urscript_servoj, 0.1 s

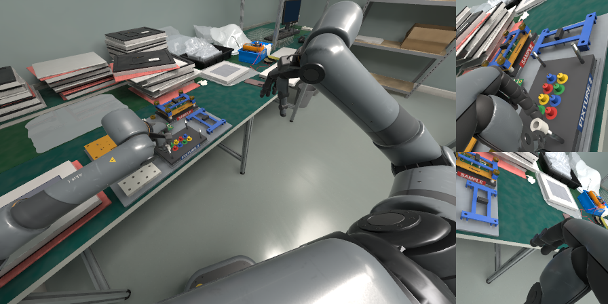R joints 25 71 3 133 67 -97 46, 505 -291 264, 0 0 -100, 100 0 0, 96, tips 17 -13 122, 29 106 123, 6 107 125, -18 107 121. L joints 44 52 -49 123 35 -78 58, 571 87 109, 6 -1 -100, -98 21 -6, 4, tips 17 -31 123, 24 -58 125, 6 -45 63, -14 -43 56. Torso joints 524. Base. Camera 125 -23 526, 63 -19 -75, -29 -96 0
servoj([0.4343, 1.2378, 0.0532, 2.3179, 1.1666, -1.6922, 0.7954]) # right
rq_move(0) # right
set_thumb([0.017, -0.013, 0.122]) # right
set_index([0.029, 0.106, 0.123]) # right
set_middle([0.006, 0.107, 0.125]) # right
set_ring([-0.018, 0.107, 0.121]) # right
servoj([0.7732, 0.9101, -0.8469, 2.1465, 0.6117, -1.3689, 1.0148]) # left
rq_move(244) # left
set_thumb([0.017, -0.031, 0.123]) # left
set_index([0.024, -0.058, 0.125]) # left
set_middle([0.006, -0.045, 0.063]) # left
set_ring([-0.014, -0.043, 0.056]) # left
set_torso([0.524])
set_base([0.000, 0.000, 0.0000])

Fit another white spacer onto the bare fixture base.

servoj([0.7663, 0.9054, -0.8551, 2.1421, 0.5981, -1.3615, 1.0169]) # left
rq_move(255) # left
set_thumb([0.020, -0.041, 0.120]) # left
set_index([0.023, -0.048, 0.121]) # left
set_ring([-0.013, -0.043, 0.056]) # left
set_base([0.000, 0.000, 0.0003])
